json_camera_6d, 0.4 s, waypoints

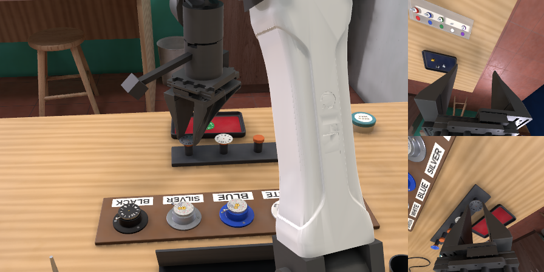R -25 -1 646, 1 84 54, -82 -31 49, 28. L -530 -5 529, 1 82 57, -98 11 -15, 75. Camera 1194, -1 -84 -54
{"right": {"position": [-0.025, -0.001, 0.646], "rotation": [-0.578, 0.448, -0.682, -0.816, -0.308, 0.489], "gripper": 0.028}, "left": {"position": [-0.530, -0.005, 0.529], "rotation": [0.189, 0.555, -0.810, -0.982, 0.111, -0.153], "gripper": 0.075}}

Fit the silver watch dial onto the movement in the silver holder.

{"right": {"position": [-0.024, -0.004, 0.630], "rotation": [-0.649, 0.418, -0.636, -0.761, -0.348, 0.548], "gripper": 0.026}, "left": {"position": [-0.530, -0.005, 0.529], "rotation": [0.189, 0.555, -0.810, -0.982, 0.111, -0.152], "gripper": 0.075}}
